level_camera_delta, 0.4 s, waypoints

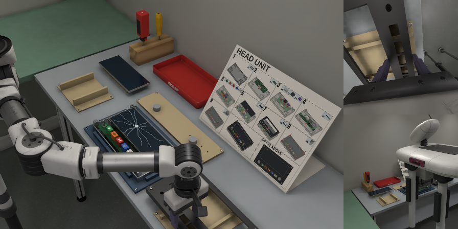R 44 905 628, 0 100 0, -81 0 -59, 61. Base. Camera 1804, 1 65 76, 100 -1 0

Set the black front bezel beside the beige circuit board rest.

R500499500500500500517 B500500500
